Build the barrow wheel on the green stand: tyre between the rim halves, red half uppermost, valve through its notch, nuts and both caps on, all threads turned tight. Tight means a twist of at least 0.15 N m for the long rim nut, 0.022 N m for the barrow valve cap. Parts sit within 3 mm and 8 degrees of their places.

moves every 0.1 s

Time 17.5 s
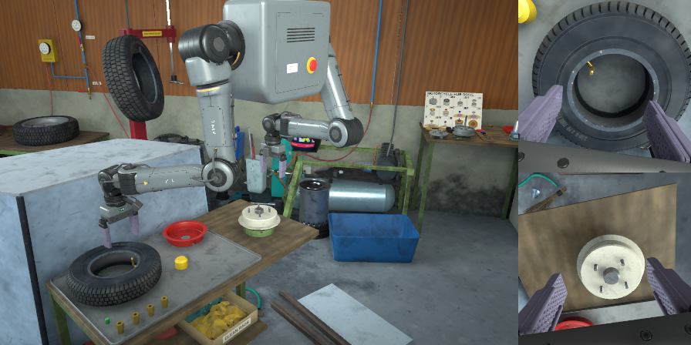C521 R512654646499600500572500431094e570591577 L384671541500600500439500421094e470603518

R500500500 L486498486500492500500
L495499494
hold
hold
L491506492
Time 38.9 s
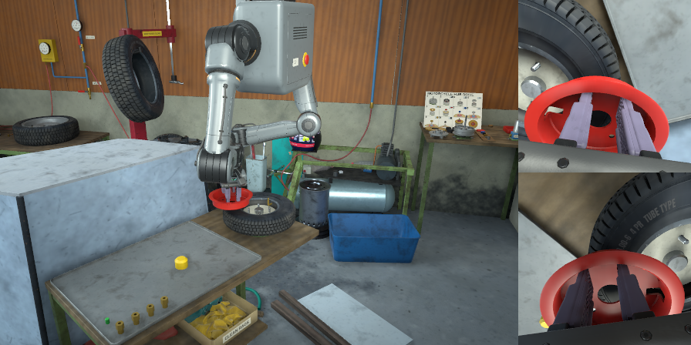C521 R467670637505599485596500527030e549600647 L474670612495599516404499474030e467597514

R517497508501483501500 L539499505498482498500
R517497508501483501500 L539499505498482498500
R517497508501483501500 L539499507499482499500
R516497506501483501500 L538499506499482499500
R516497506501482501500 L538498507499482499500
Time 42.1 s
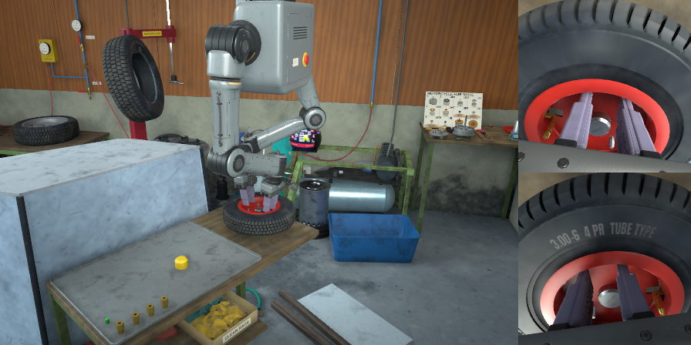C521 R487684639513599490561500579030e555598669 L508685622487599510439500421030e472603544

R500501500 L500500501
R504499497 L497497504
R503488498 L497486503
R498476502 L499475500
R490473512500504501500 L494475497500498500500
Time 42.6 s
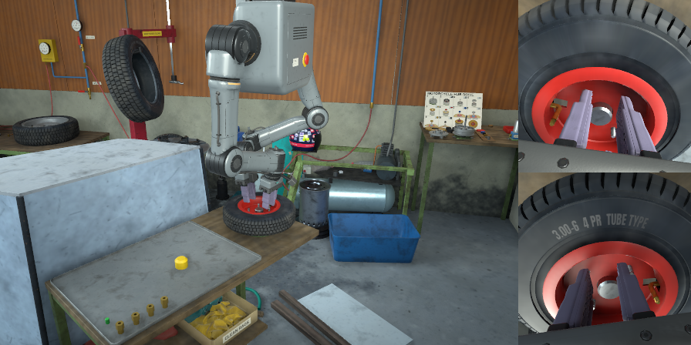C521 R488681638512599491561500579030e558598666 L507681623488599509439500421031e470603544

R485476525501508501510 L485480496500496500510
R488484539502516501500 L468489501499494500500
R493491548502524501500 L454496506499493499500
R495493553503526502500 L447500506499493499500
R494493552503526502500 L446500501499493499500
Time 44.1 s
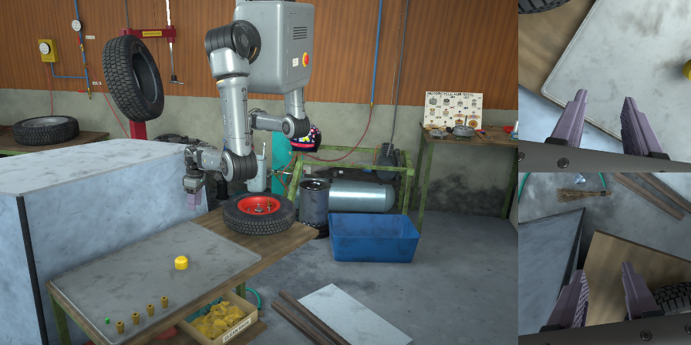C521 R479665707500600500597500474040e535602644 L432673606492600503473501404041e484601529

L462500461499493500500
L464500459500492500500
L468501456500492499500
L471500454499493499500
L475500452499493500500
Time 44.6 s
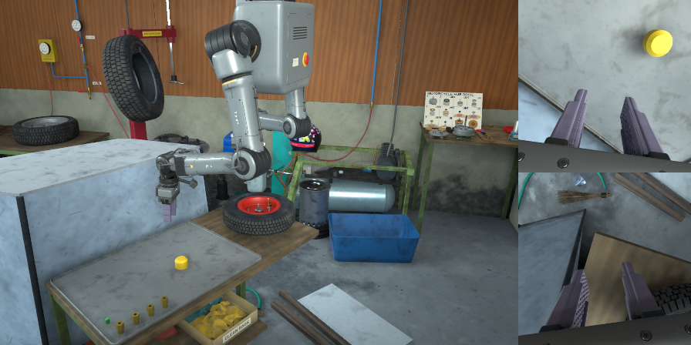C521 R479665707499600500597501474040e536602645 L413674583493600501486500401041e492601534

L478500450500492500500
L483500448500492499500
L487500447499493499500
L491500446499493499500
L495500446499493499500
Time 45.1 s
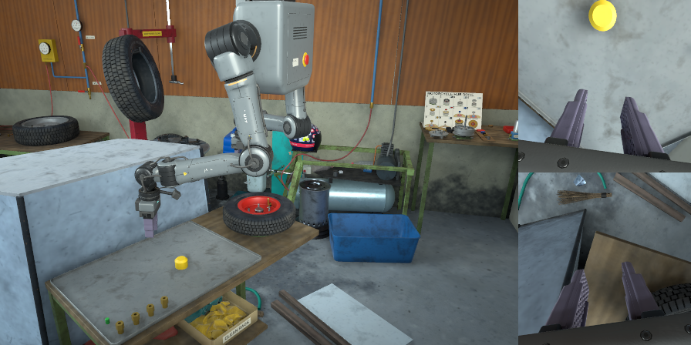C521 R479665707499600500597501474040e536602645 L404674554495600500500500400041e495601543

L499500447500493499500
L503500445500492499500
L508500446499492499500
L512500447499493499500
L516500448500493499500
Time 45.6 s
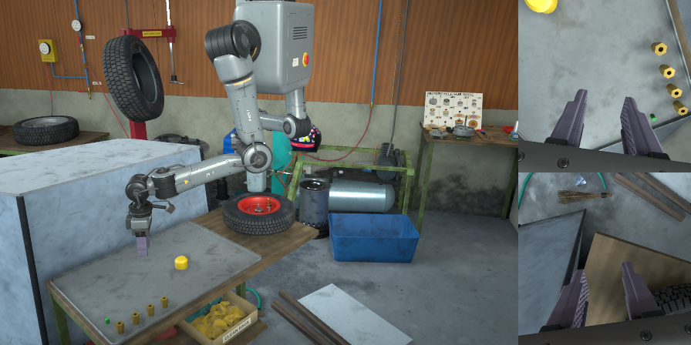C521 R479665707499600500597501474040e536602645 L407674524497600500514500401041e493602551

L520500450500492499500
L524500451499493499500
L527500452499493499500
L530500455500493499500
L533500458500493499500
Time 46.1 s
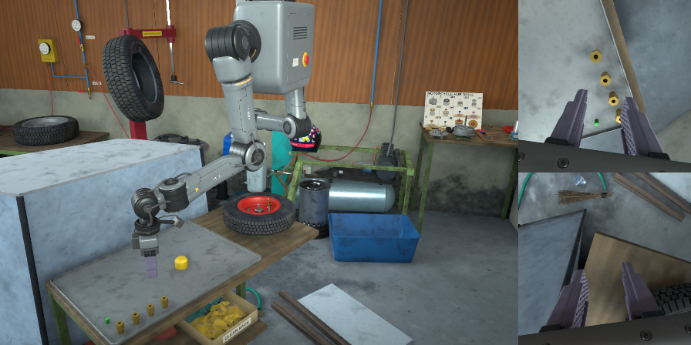C521 R479665707499600500597501474040e536602645 L420674497498600500528501404041e488602555

L537500461500492499500
L538500464500493499500
L531500473500495499500
L523500482499496499500
L512499491
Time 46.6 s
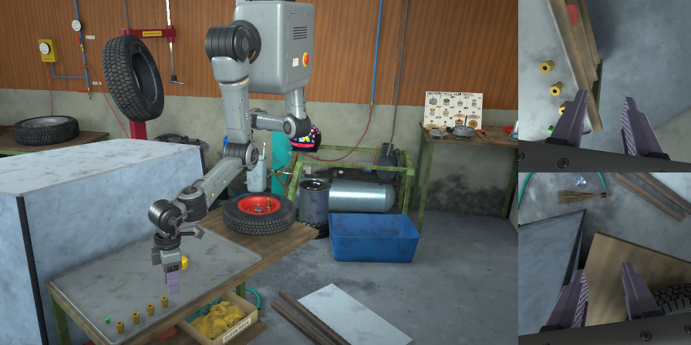C521 R479665707499600500597501474040e536602645 L437674481499600500538501408041e484603556

L504500497500499499500
hold
hold
R500500500
hold
L499499500
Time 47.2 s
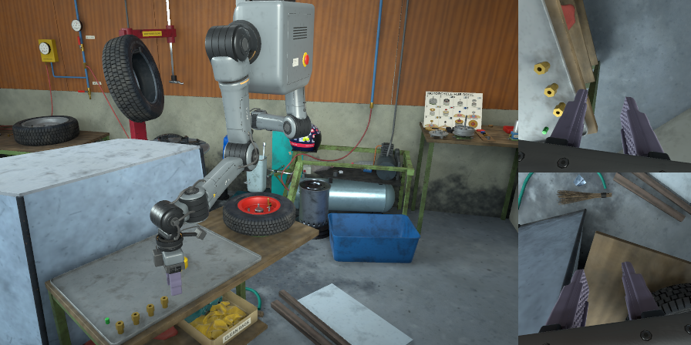C521 R479665707499600500597501474040e536602645 L438674480500600500539500408041e484603555

L498499499
hold
hold
hold
B499500499
B495500493
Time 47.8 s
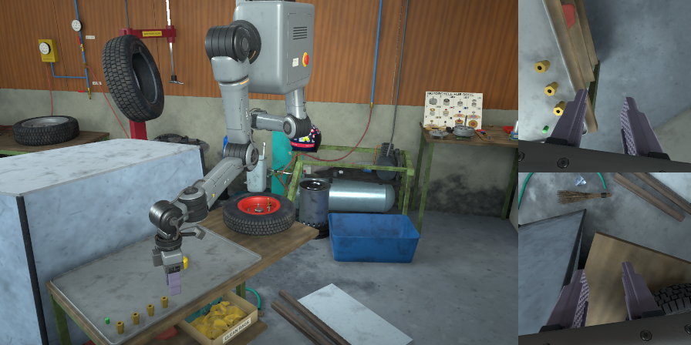C521 R479665707499600500597501474040e536602645 L438674480500600500539500408041e484603555

B486500481
B477499467
B468499454
B460499444
B454499436
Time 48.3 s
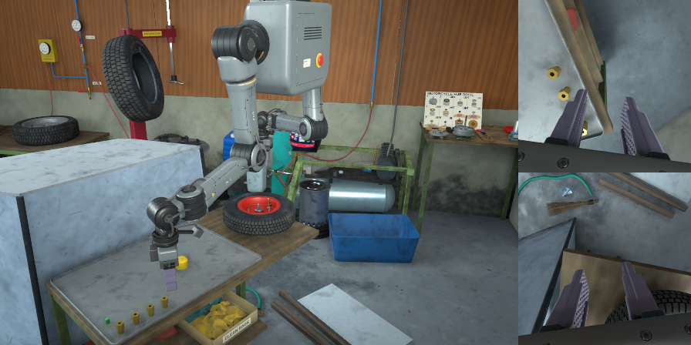C521 R507664704500600501592501461040e555602635 L435674485500600500526500403041e490603553

L502500499 B451499430
B449499427
B449499427
B451499430
B454499436
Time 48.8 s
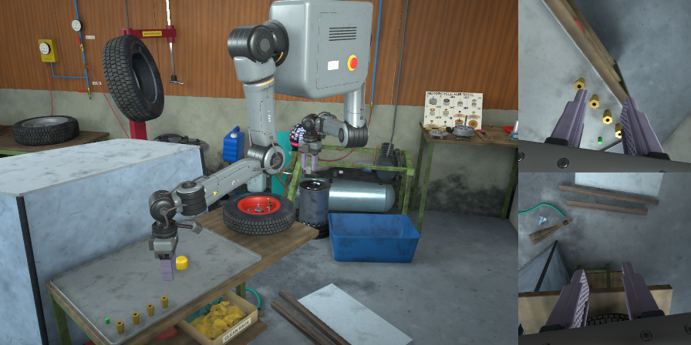C521 R561665688500600501578501437040e588602608 L432674497501600500498500400041e504603547

B460499443
B467499453
B475499465
L499500501 B485499478
hold
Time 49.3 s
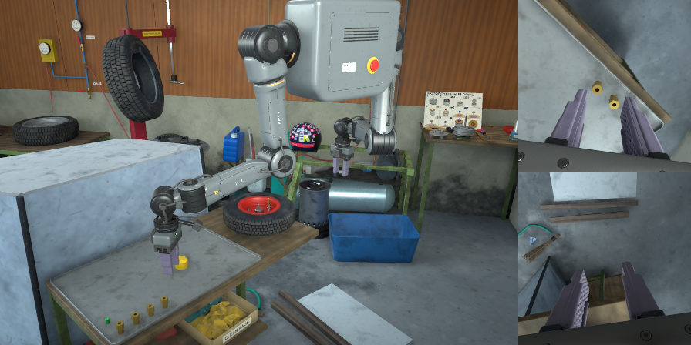C521 R590665671500600501567501426040e604602588 L432674503500600500482500402041e511603542

hold
hold
hold
hold
hold
hold
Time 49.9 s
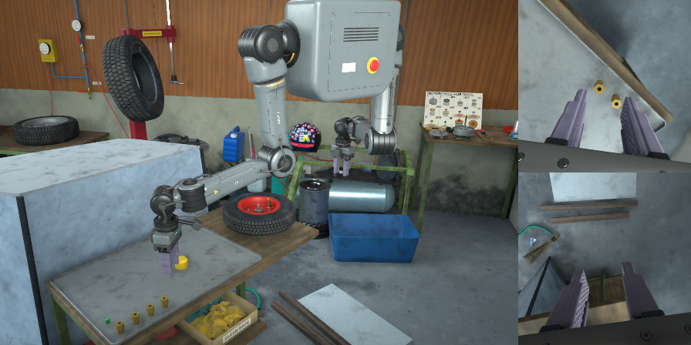C521 R590665672500600501567501426040e604602588 L431674504500600500482500402041e511603542

R500504500e500505500 L500505500e500505500
R500512500e500512500 L500512500e500512500
R500520500e501518500 L500519500e500518499
R500525500e505520501 L500524500e500520498
R500525500e506521501 L500525500e500520498
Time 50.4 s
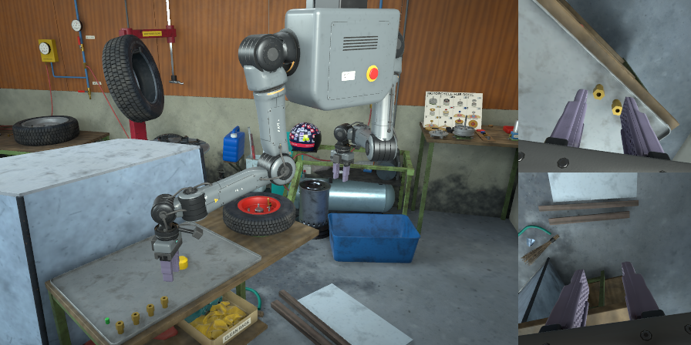C521 R590673672500600501567501426040e605609589 L431682504500600500482500402041e511610541

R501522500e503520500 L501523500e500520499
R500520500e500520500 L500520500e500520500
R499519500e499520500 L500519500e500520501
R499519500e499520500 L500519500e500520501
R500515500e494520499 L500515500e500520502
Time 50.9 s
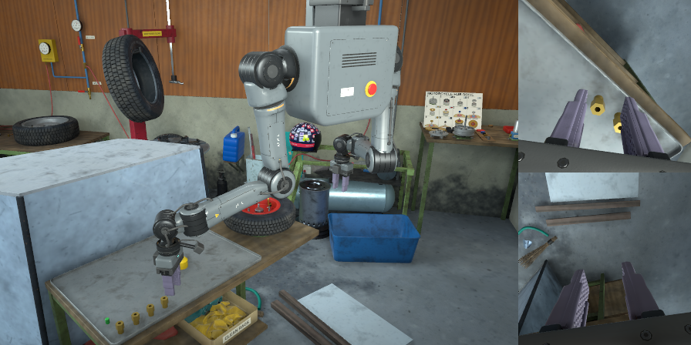C521 R590685672500600501567501426040e606620589 L431694504500600500482500402041e511621541

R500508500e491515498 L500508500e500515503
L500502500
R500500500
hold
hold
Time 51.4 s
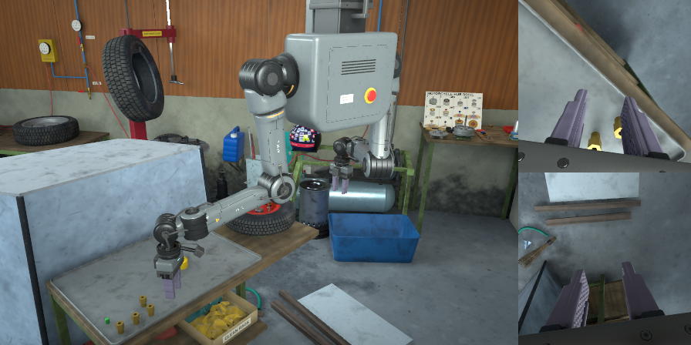C521 R590686672500600501567501426040e604624588 L431696504500600500482500402041e511625542

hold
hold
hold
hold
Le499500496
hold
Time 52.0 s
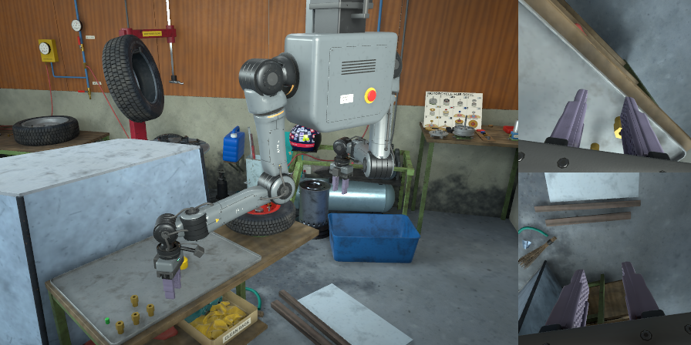C521 R590686672500600501567501426040e604624588 L431696504500600500482500402041e510625541

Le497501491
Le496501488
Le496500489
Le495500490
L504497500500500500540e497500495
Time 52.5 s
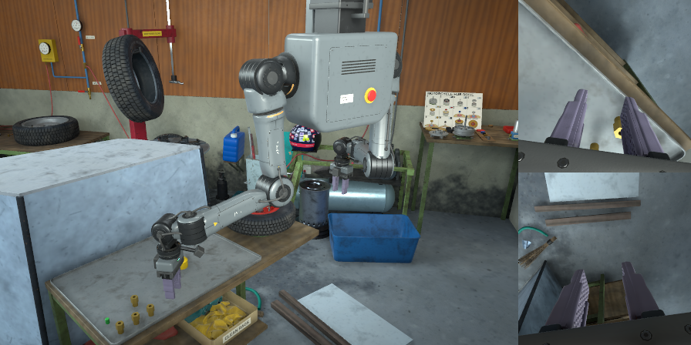C521 R590687672500600501567501426040e604624588 L431696504500600500482500402041e509625536

L510491498500500500540e499500507
L516486498501500500540
L518483497501500500540
L518484497500500500540
R500500500 L516486497499500500540
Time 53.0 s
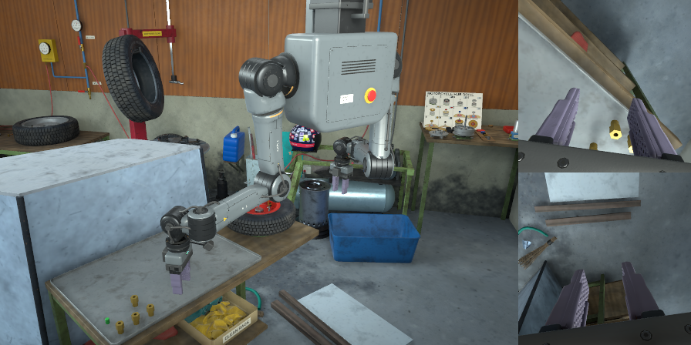C521 R590687672500600501567501426040e604624588 L439688503499600501482500402065e508625547

L512491498500500500530
L505496499
hold
hold
hold
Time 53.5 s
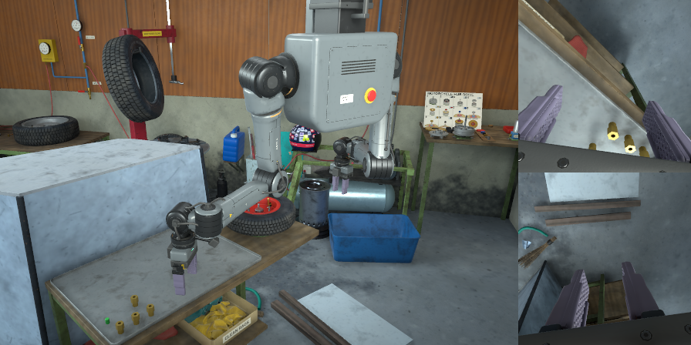C521 R590687672500600501567501426040e604624588 L442686502499600501482500402094e506624552

hold
hold
L493502501500491499460
L485504503500481499460
L476505504499471500460
L470507505499463500500
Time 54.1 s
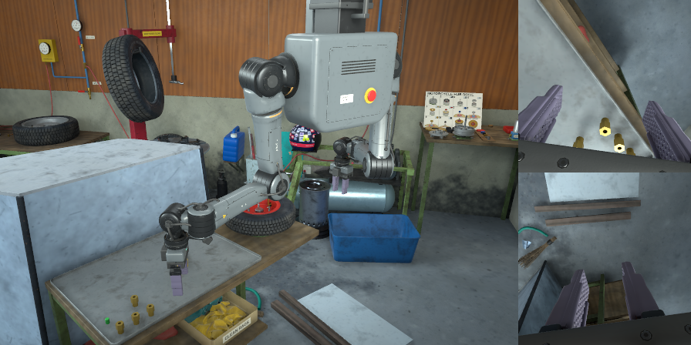C521 R590687672500600501567501426040e604624588 L436687503500600500509500400094e507625547

L467508507500461500500
L464508509500460501460
L463508511500460501467
L462509513500460501500
L459510517500463501500
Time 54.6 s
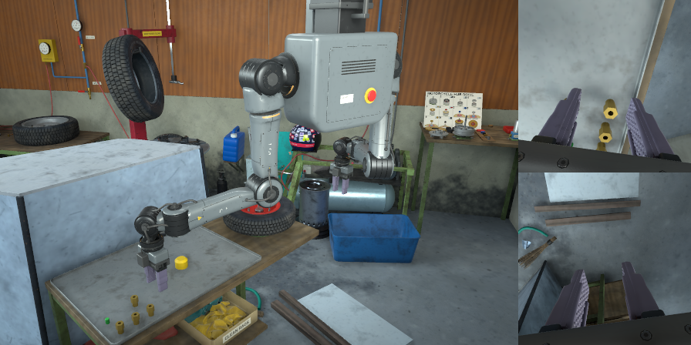C521 R590687672500600501567501426040e604624588 L416692509500600500576500435049e500626538

L459510519500468500500
L468507516500477500500
L479504510500485501500
L491503505500493501500
L497501502
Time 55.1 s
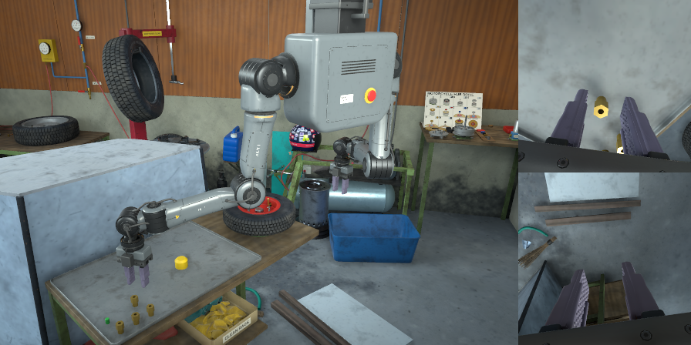C521 R590687672500600501567501426040e604624588 L402696516500600500595500469040e489625535

hold
hold
L498505491500497500500
L496511482500493500500
L495514481500493500500
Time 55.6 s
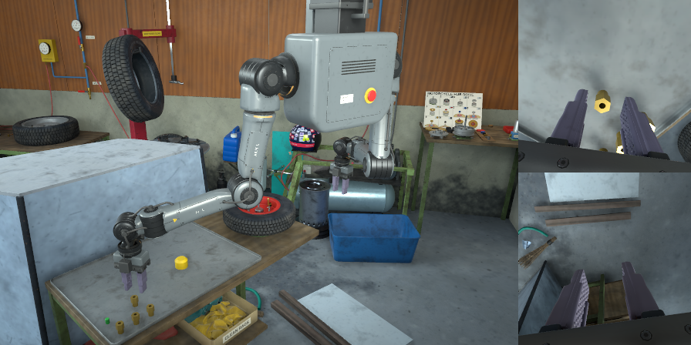C521 R590687672500600501567501426040e604624588 L400699511500600500597500475040e486624534

L496516487500496500500
L498516494500498500500
L500514498e497499493
L500508500
hold
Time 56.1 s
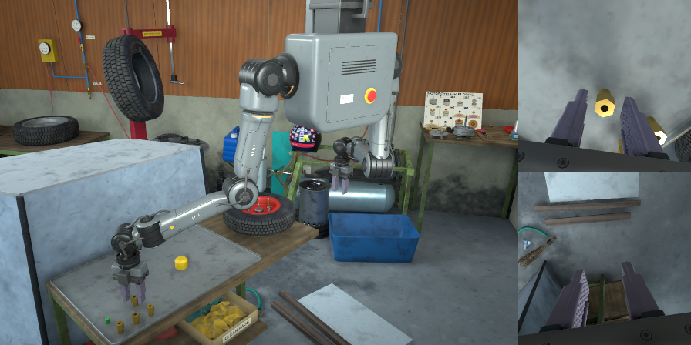C521 R590687672500600501567501426040e604624588 L399705508500600500598500478040e483624530

hold
L500500500500500500460
hold
L500500500
hold
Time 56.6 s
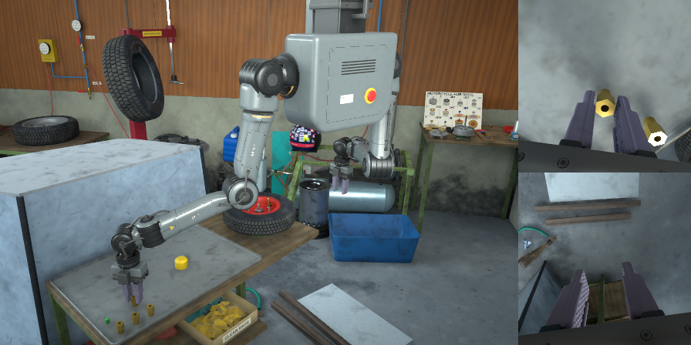C521 R590687672500600501567501426040e604624588 L399705509500600500598500478020e483624531

hold
hold
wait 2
L500486500
L501473503
L507472518500498500500
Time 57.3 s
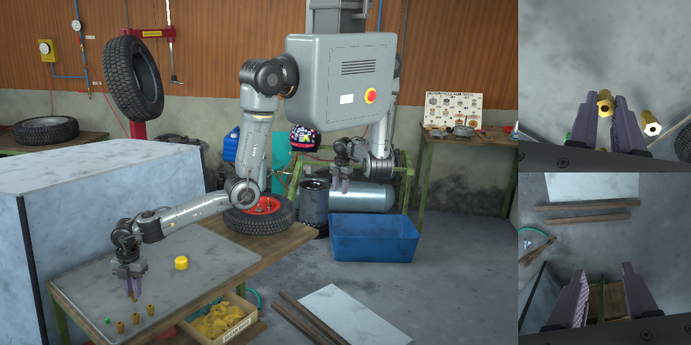C521 R590687672500600501567501426040e604624588 L400699509500600500597500478019e485624532

L513477535500497500500
L519484546500497500500
L521488548500496499500
L522490548500496499500
L523490548500496500500
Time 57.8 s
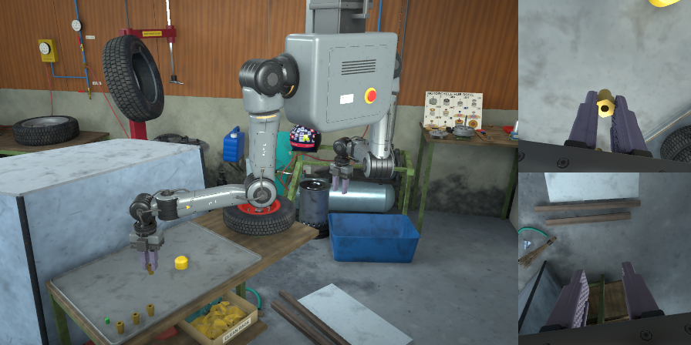C521 R590687672500600501567501426040e604624588 L409690532500600500599500484019e499626539

L525490548500496500500
L527490546501496500500
L528490545501496500500
L529490544500496499500
L530490543500496499500
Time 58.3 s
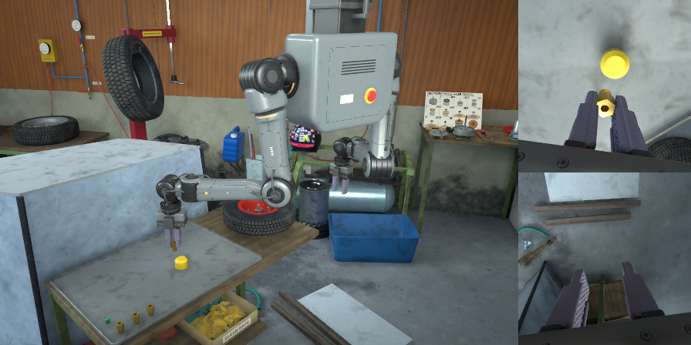C521 R590687672500600501567501426040e604624588 L425684558500600500600500492019e513624535

L530490542501496500500
L532490541501496500500
L534489540500496500500e503497483
L535489539500496500500
L536490538500496499500
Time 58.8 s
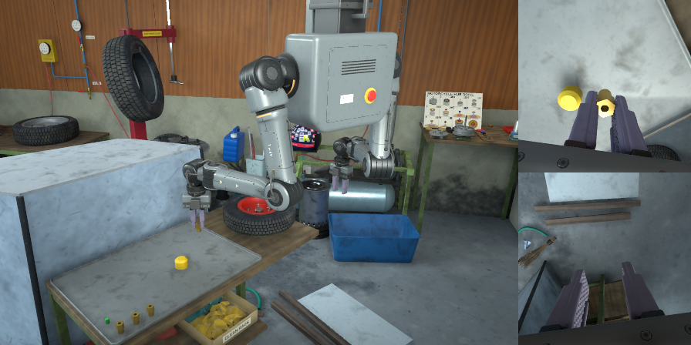C521 R590687672500600501567501426040e604624588 L444678580499600500600501500019e515623524

L537490537501496499500
L538490536501496500500
L540490535500496500500
L541492533500496499500
L541494533500496499500
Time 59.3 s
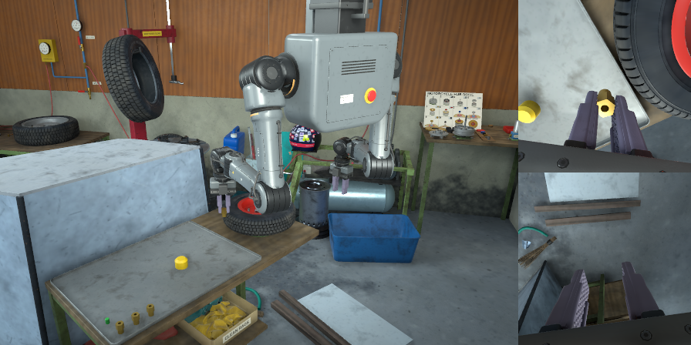C521 R590687672500600501567501426040e604624588 L466673600500600500600500508019e505623519

L543497532500496500500
L544499531501497500500e475503512
L544500529501497500500e474503519
L543500527500496500500e476502525
L538502522500496499500e482502527
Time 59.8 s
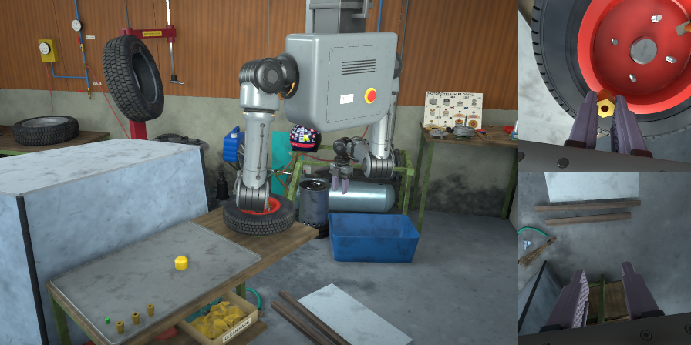C521 R590686672500600501567501426040e604624588 L491673616499600500599501515019e491624527

L525506514e492502521
L513510507e500501512
L505507503500500500500e502500505
hold
hold
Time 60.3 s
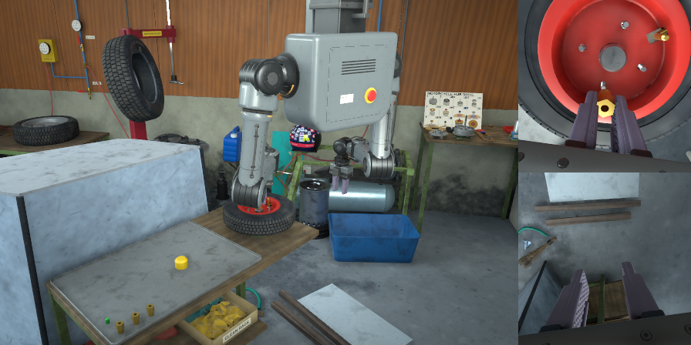C521 R590687672500600501567501426040e604624588 L498676620500600500598500518019e489625533

hold
L499507499
L499513499e506501501
L499514499e506501503
L499512501
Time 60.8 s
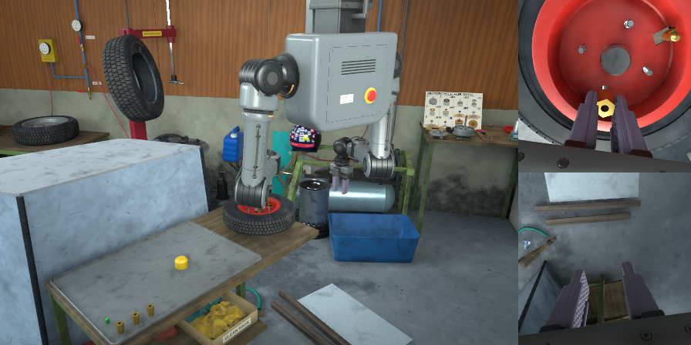C521 R590687672500600501567501426040e604624588 L498681619500600500598500517019e492625534

L500511500
L500510499
L500507500
L500504500500503500500
L499503499500523500500
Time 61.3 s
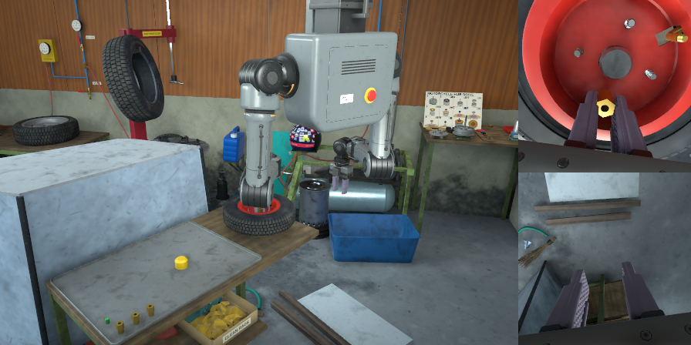C521 R590687672500600501567501426040e604624588 L498684620500600500599500511019e496625534

L499503499500544501500
L500503499500553501500
L500502499500554500500
L500502499500555500500
L500502499500555500500
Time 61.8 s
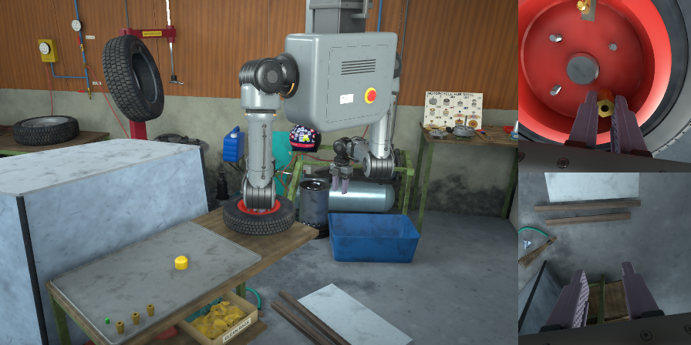C521 R590687672500600501567501426040e604624588 L498684620500600500563500422019e498625530

L500502499500554500500
L501502499500554500500
L501502499500555500500
L501502498500555500500
L501502498500555500500
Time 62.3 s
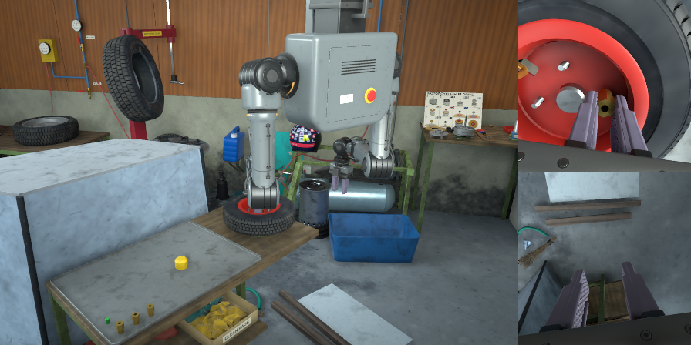C521 R590686672500600501567501426040e604624588 L498684620500600500466500406019e500625529

L501502498500555500500
L501502498500555500500
L501502497500555500500
L500502497500555501500
L500502497500555500500
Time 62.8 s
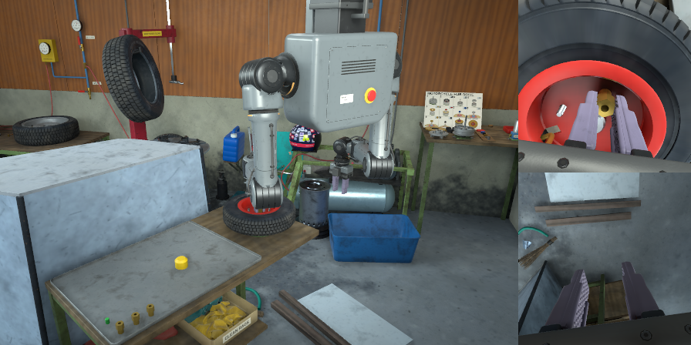C521 R590686672500600501567501426040e604624588 L498684620500600500402500482019e502625531

L500502497500555500500
L500502497500555501500
L499502497500555501500
L499502497499555501500
L499502497499555501500e503500515
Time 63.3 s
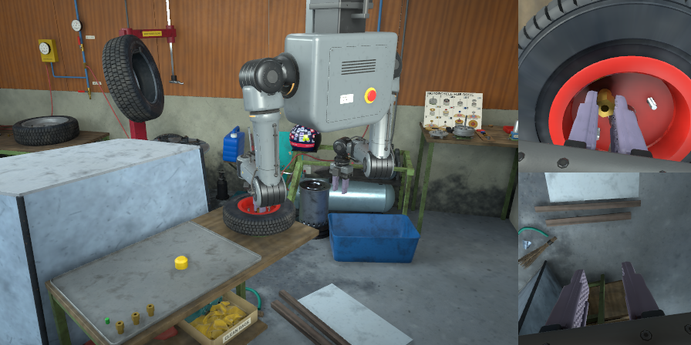C521 R590686672500600501567501426040e604624588 L498684620500600500434500575019e505625536

L498502497500555501500
L498502497500555501500e499500506
L498502497500554501500e497500500
L498502498500555501500e496500498
L498502498500555501500e496500498
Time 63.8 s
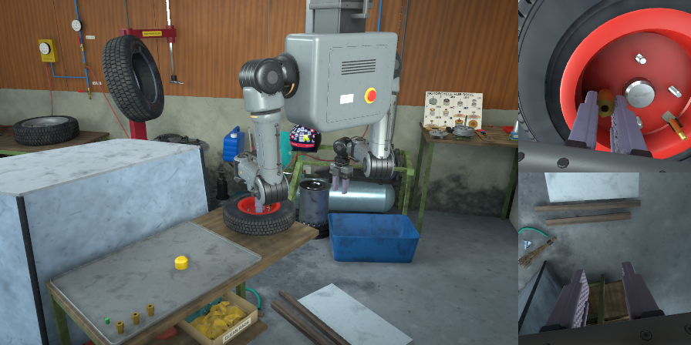C521 R590687672500600501567501426040e604624588 L498684620501600500532500595019e507625540

L498502498500555501500e495500498
L498501498500555501500e495500498
L498501499500555501500e495501498
L498501499501555501500e495501498
L499501499501555501500e495501499
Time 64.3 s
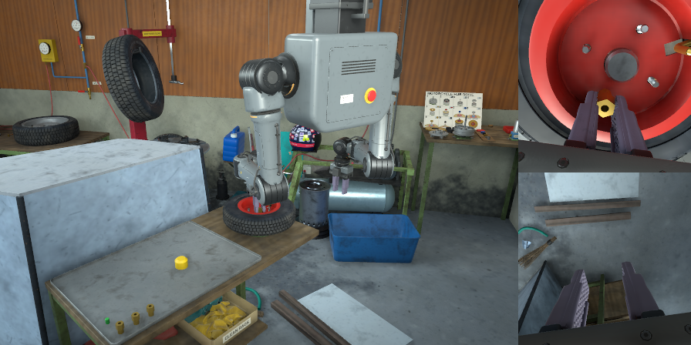C521 R590687672500600501567501426040e604624588 L498685620500600500598500521019e507625540

L499501499500551501500e496500500
L499501499500532500500
hold
hold
hold
L500501499500501500510
